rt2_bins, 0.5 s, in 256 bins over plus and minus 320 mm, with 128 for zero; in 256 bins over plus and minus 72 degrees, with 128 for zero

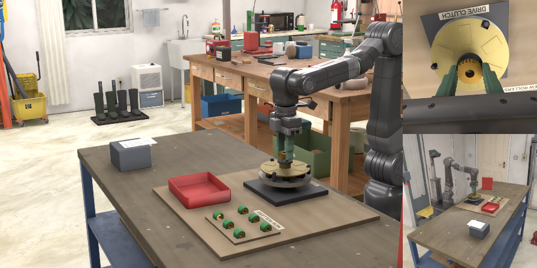R 466 23 1215, 0 0 -100, -3 100 0, 38. Base. Camera 1196 1336 1705, -32 -91 -27, -94 34 -3

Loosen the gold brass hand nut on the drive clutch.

0 128 128 128 128 128 129 131 128 128 128
